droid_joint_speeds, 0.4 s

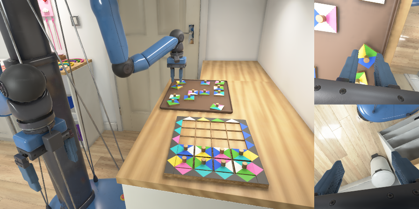R joints 8 -26 140 0 -114 -8, 258 -239 84, 0 0 -100, 0 100 0, 94. L joints 63 1 112 0 -114 41, 239 527 60, 0 -1 -100, -97 -24 1, 33. Torso joints 691. Base. Camera 672 -436 430, -46 77 -44, 87 48 -5

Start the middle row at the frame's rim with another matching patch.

[0.00, 0.00, 0.00, 0.00, 0.00, 0.00, 0.00, 0.10, 0.04, -0.15, 0.01, 0.12, -0.04, 0.65, 0.000, 0.000, 0.000, 0.000]
